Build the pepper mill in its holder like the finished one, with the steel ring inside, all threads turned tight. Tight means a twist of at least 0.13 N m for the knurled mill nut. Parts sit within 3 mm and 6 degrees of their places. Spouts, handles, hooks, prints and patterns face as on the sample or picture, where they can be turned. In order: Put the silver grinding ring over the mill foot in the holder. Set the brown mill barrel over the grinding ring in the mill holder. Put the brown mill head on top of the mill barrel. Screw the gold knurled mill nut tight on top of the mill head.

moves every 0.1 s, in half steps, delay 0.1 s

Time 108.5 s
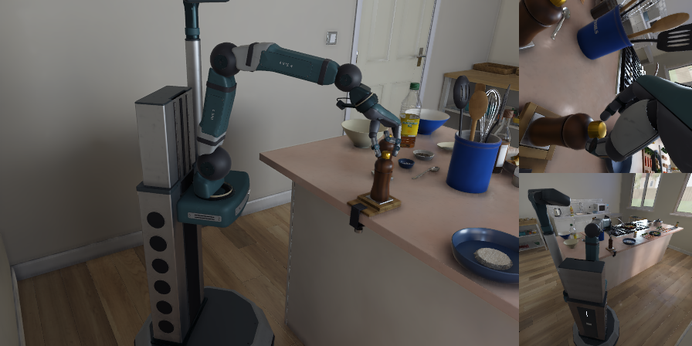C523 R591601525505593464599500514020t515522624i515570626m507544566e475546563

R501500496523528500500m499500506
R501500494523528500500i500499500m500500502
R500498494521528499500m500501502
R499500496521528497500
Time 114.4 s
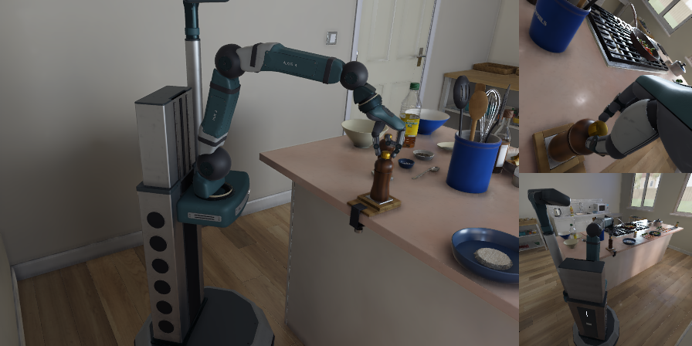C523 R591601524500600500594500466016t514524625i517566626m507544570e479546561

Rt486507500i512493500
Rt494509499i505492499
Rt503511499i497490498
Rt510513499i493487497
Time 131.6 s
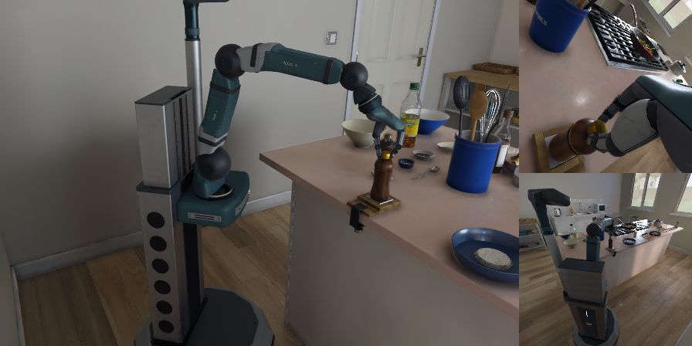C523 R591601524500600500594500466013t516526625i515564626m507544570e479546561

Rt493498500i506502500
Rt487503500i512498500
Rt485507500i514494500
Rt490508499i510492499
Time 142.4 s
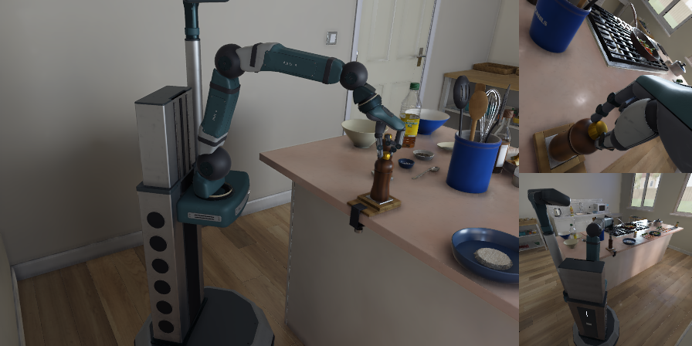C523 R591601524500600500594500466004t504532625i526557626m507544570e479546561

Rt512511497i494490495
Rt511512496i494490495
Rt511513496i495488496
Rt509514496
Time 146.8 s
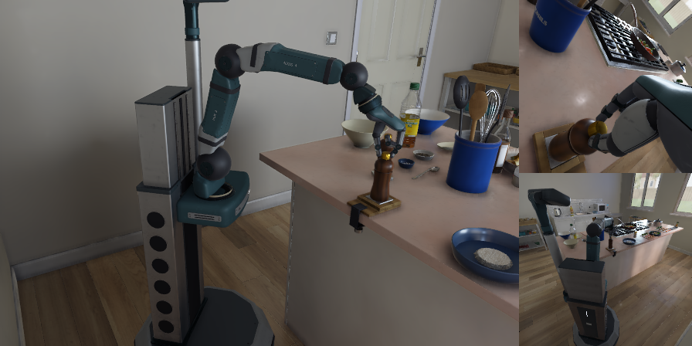C523 R591602524500600500594500466010t514528625i518561626m507544570e479546561

R500500500t502499500i498501500
Rt500496499i498504499
Rt498496499i499504499
Rt494498500i505503500
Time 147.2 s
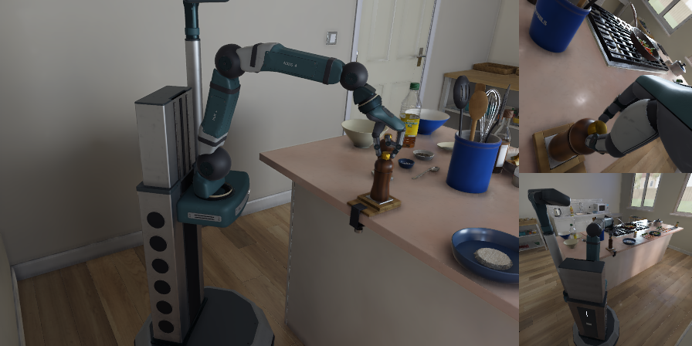C523 R591602524500600500594500466015t517525624i515565626m507544570e479546561

Rt488502500i511499500
Rt485506500i514495500
Rt488508500i511492500
Rt496509500i504491499
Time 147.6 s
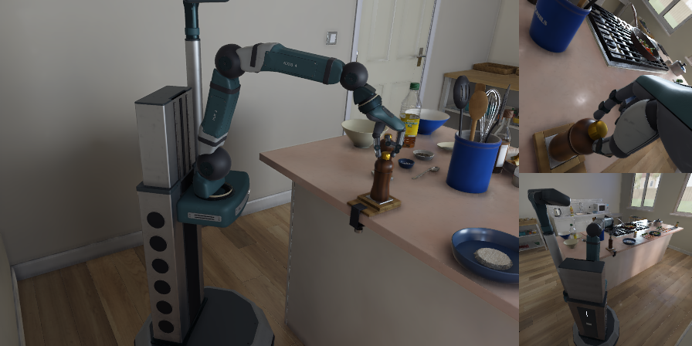C523 R591602524500600500594500466011t503527625i528563626m507544570e479546561

Rt505512499i496489498
Rt510513498i492487496
Rt511508499i494491497
Rt511507499
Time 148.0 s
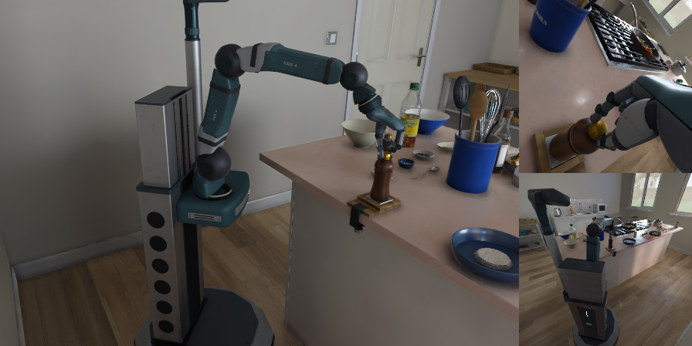C523 R591602524500600500594500466000t502534625i527556626m507544570e479546561

Rt511508499i495492497
Rt511509498i494491496
Rt512510497i494491496
Rt512511496i495490495
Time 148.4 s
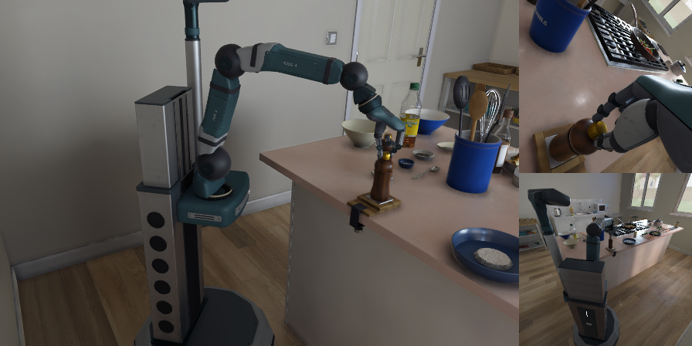C523 R591602524500600500594500466006t507530625i523559626m507544570e479546561

Rt511512496i495489496
Rt510514496i496489496
hold
Rt503500500i497501500
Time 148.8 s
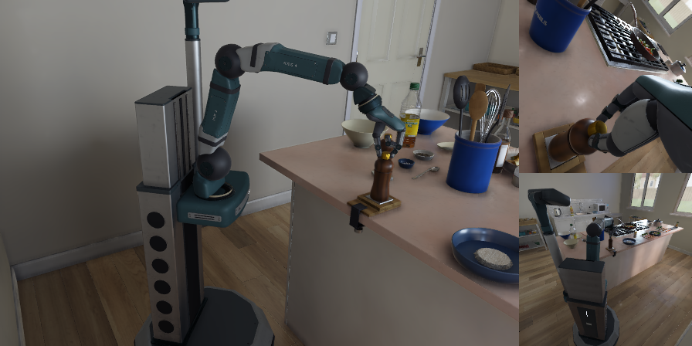C523 R591602524500600500594500466009t515528625i517561626m507544570e479546561

Rt501497500i498504500
Rt501496499i499505499
Rt497497499i502503499
Rt491500500i509501500
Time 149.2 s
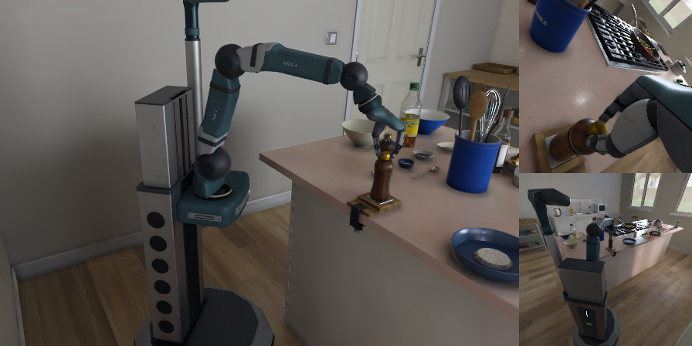C523 R591602524500600500594500466014t516525625i515565625m507544570e479546561

Rt485504500i513496500
Rt486507500i513493500
Rt493508500i507492500
Rt502510500i499490499
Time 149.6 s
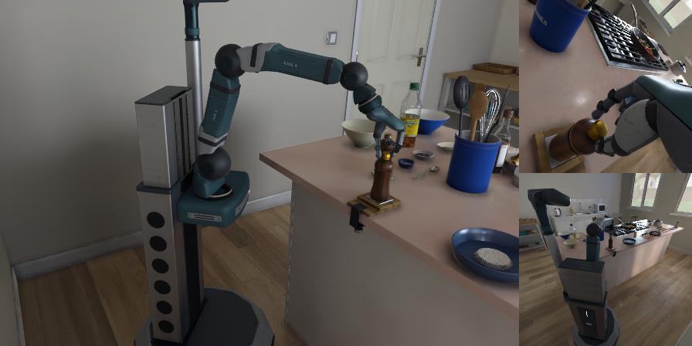C523 R591602524500600500594500466007t500530625i531560626m507544570e479546561

Rt509513499i494487497
Rt510512498i493487496
Rt511508499i494491497
Rt511507499i494491496
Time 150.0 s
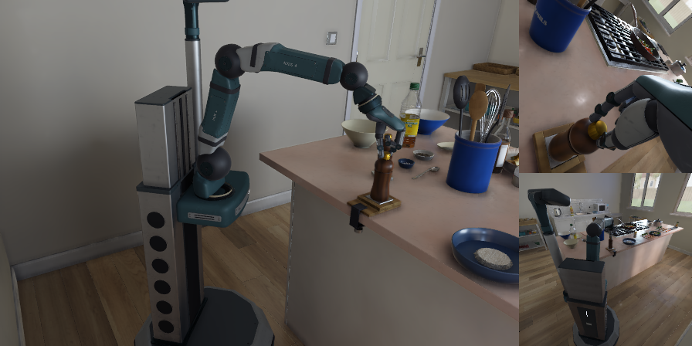C523 R591602524500600500594500466001t503534625i528556626m507544570e479546561

Rt512508498i494491496
Rt512509497i494491495
Rt512510497i493491496
Rt512512496i493490495
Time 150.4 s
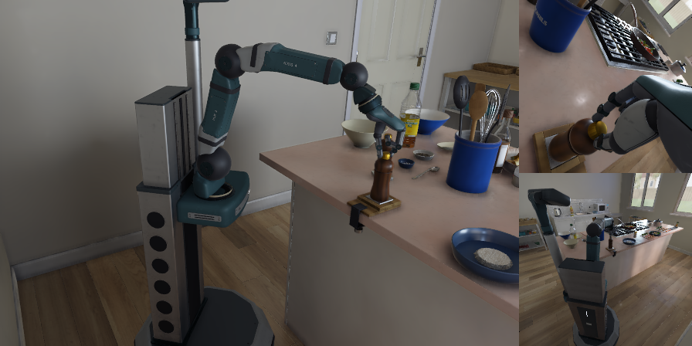C523 R591602524500600500594500466006t507530625i524559626m507544570e479546561

Rt511513496
Rt510514496i497488496
hold
Rt503499499i498502500
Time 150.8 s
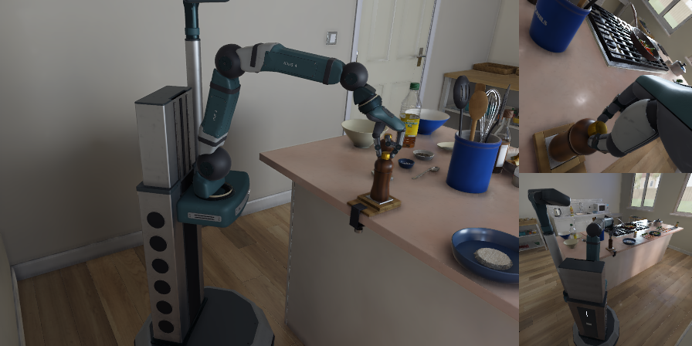C523 R591602524500600500594500466010t516528625i515562626m507544570e479546561

Rt501496500i499504500
Rt498496500i501504500
Rt493499500i506502500
Rt487503500i512498500
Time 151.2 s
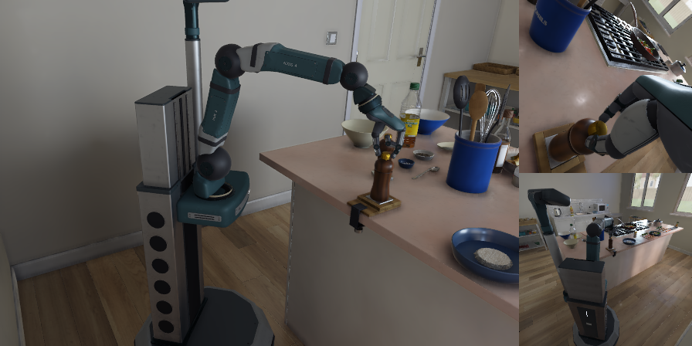C523 R591602524500600500594500466016t516524625i516566626m507544570e479546561

Rt485507500i514494500
Rt489508500i510492500
Rt498509500i502491499
Rt506512499i495488497
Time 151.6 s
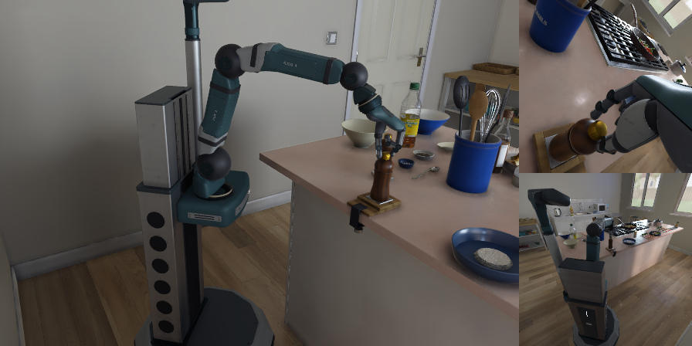C523 R591602524500600500594500466007t500531625i531560626m507544570e479546561

Rt510513498i492487496
Rt511508499i494491497
Rt512507499
Rt512508498i495491496
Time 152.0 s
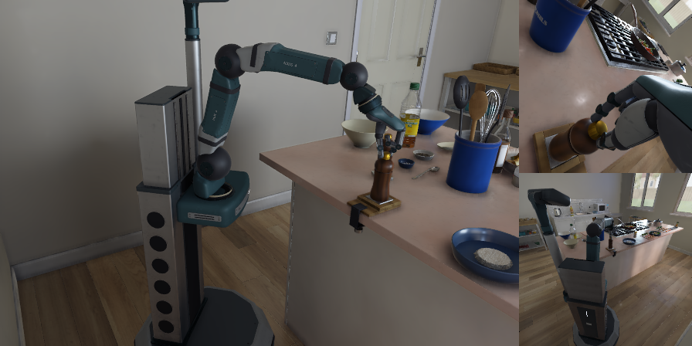C523 R591602524500600500594500466002t503533625i527557626m507544570e479546561

Ri494491496
R500502500t511510497
Rt511512496i494490495
Rt511513496i495489495
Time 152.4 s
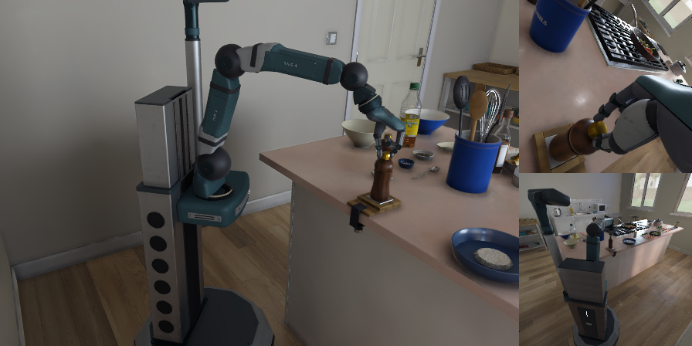C523 R591602524500600500594500466008t510529625i521560626m507544570e479546561

Rt510514496
Ri499488496
Rt502499499i498501500
Rt501496499i499504500
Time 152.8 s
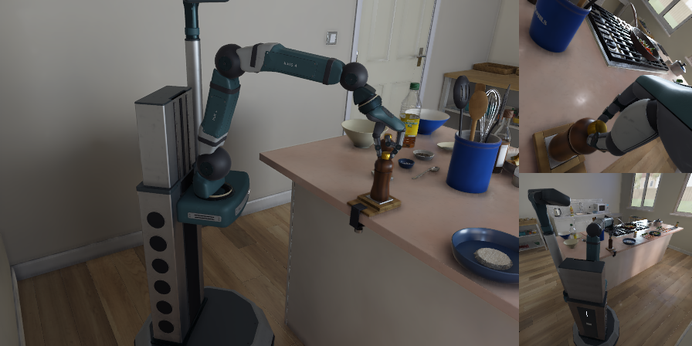C523 R591602524500600500594500466009t516529625i516561626m507544570e479546561

Rt500496499i499505500
Rt496497500i504503500
Rt489501500i509500500
Rt485505500i514495500
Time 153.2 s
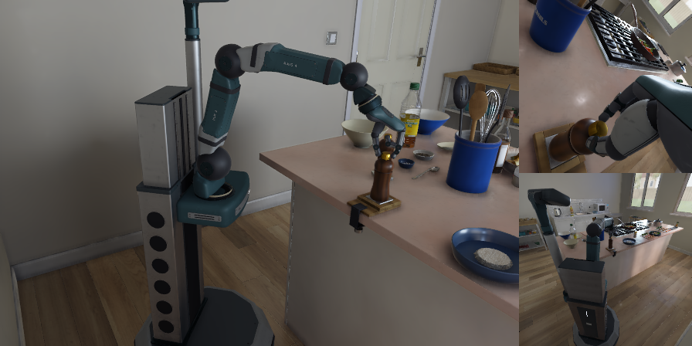C523 R591602524500600500594500466016t512524624i519566626m507544570e479546561

Rt486508500i512493500
Rt494509500i505492499
Rt504511500i498490498
Rt510513499i493487497
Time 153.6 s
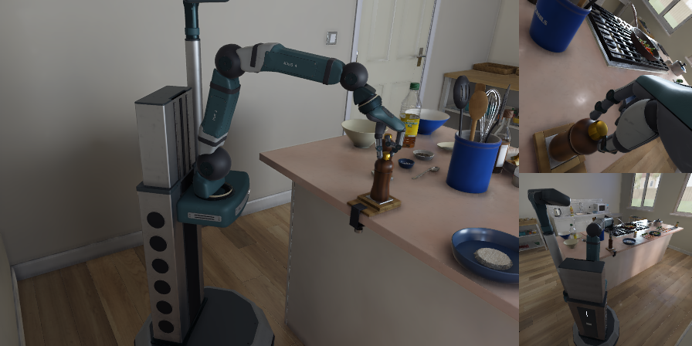C523 R591602524500600500594500466004t500532625i530558625m507544570e479546561

Rt512508499
Ri494491497
Rt511507498
Rt511509498i494491496
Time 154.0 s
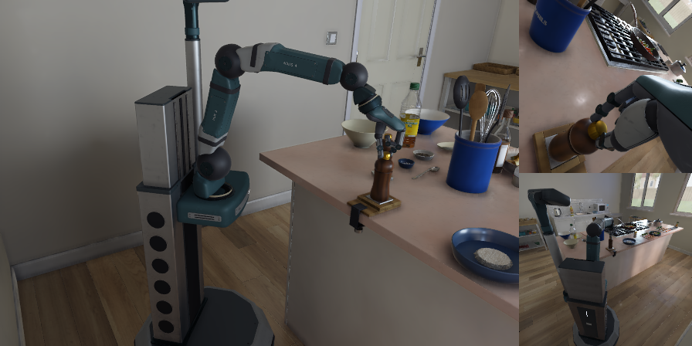C523 R591602524500600500594500466003t504532625i527556626m507544570e479546561

Rt512510497i494491495
Rt512511497i494491495
Rt512512496i495490495
Ri496489496
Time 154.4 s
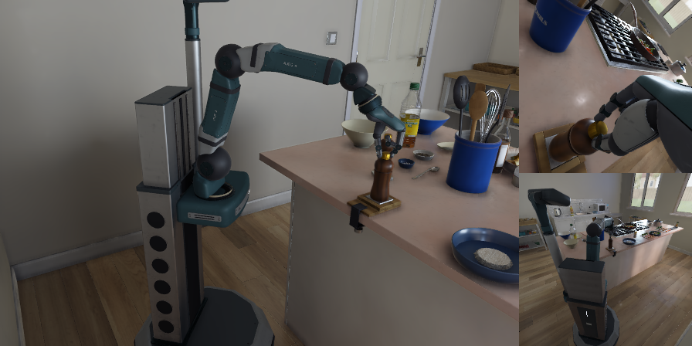C523 R591602524500600500594500466009t511529625i520560626m507544570e479546561

Rt509514496i497488496
Rt504501499i497501500
Rt502498499i498503500
Rt501496500i499505500
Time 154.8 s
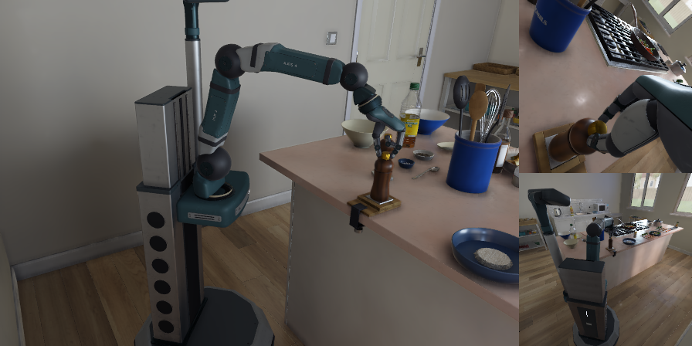C523 R591602524500600500594500466012t515527625i515563626m507544570e479546561

Rt499497500i502503500
Rt492499500i507501500
Rt487504500i513496500
Rt485507500i513493500
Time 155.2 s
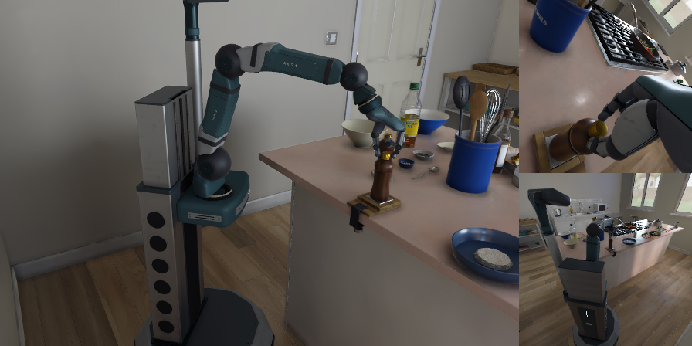C523 R591602524500600500594500466016t511524625i520566626m507544570e479546561

Rt491508500i508492500
Rt500510500i500491499
Rt508512499i495488497
Rt510513498i493487496
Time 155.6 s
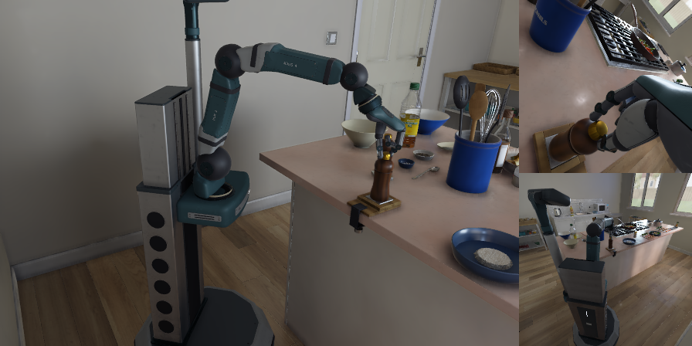C523 R591602524500600500594500466003t501533625i529557626m507544570e479546561

Rt511508499i494491497
Rt511508499
Rt512508499i494491496
Rt512510497i494491495
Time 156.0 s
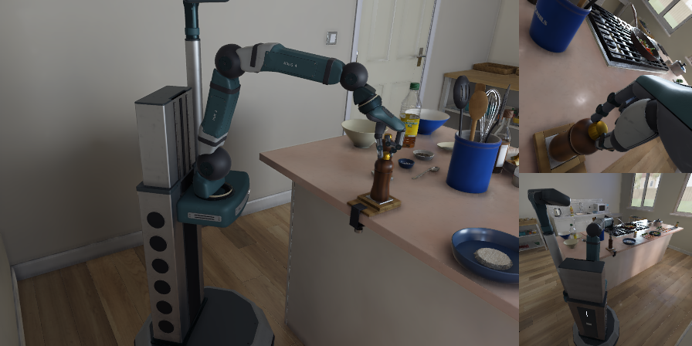C523 R591602524500600500594500466004t504532625i527557626m507544570e479546561

Rt512511497i494490495
Rt511512496i494489495
Rt511513496i495488496
hold
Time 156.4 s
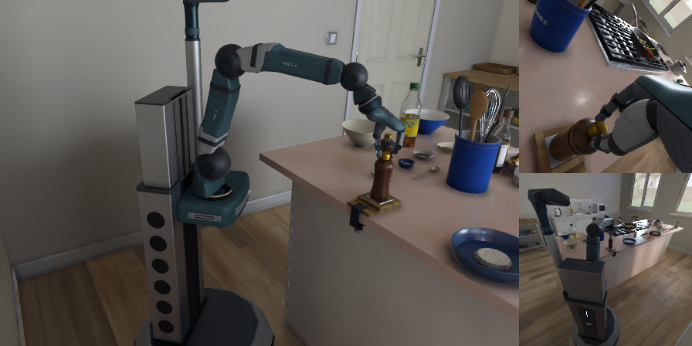C523 R591602524500600500594500466010t511528625i519561626m507544570e479547561

Rt507515496
Rt502499500i499501500
Rt501496500i499504500
Rt499496499i499504499
